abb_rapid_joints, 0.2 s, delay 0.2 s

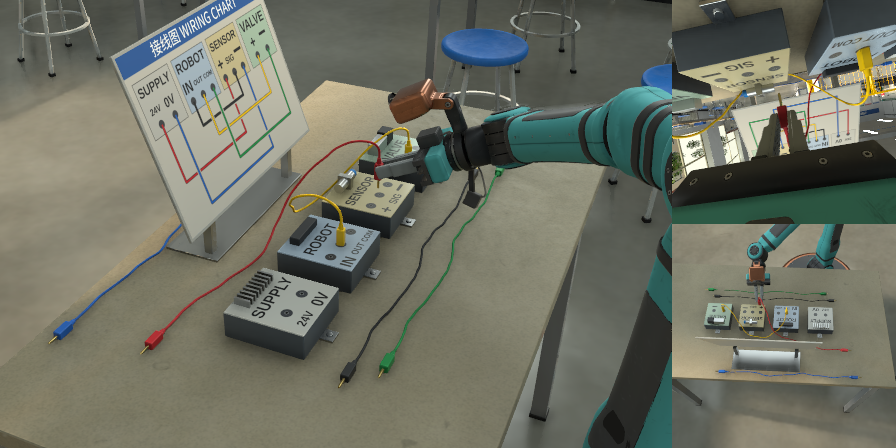R joints 51 -11 129 79 52 -107, 537 -312 123, 90 12 -42, -14 99 0, 12. Camera 40 865 835, 38 -75 -54, -89 -45 1
MoveAbsJ [51.0,-11.2,128.9,79.1,52.3,-107.0], vmax, fine, tool0;
g_MoveTo 11.8;

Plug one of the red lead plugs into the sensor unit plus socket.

MoveAbsJ [49.6,-9.5,130.3,82.0,50.7,-110.6], vmax, fine, tool0;
g_MoveTo 0.0;
